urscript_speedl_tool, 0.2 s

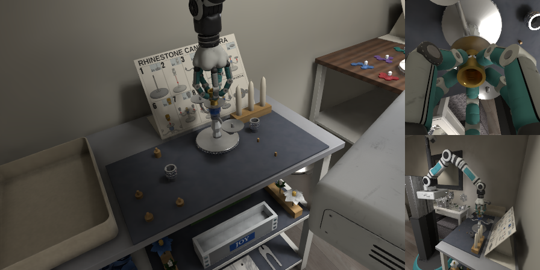R -7 395 762, 0 100 0, 70 0 -71, 30, tips 0 -23 146, 20 -7 146, 13 17 146, -14 19 146, -23 -7 146. Base. Camera 1437, -6 59 81, 99 10 0

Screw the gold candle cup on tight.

speedl(in_tool([0.000, 0.000, 0.000, 0.00, 0.00, -0.71]), a=5)
rq_move(228)
set_thumb([0.000, -0.050, 0.020])
set_index([0.055, -0.029, 0.030])
set_middle([0.054, 0.051, 0.035])
set_ring([-0.031, 0.045, 0.025])
set_little([-0.065, -0.006, 0.030])
set_base([0.000, 0.000, 0.00])
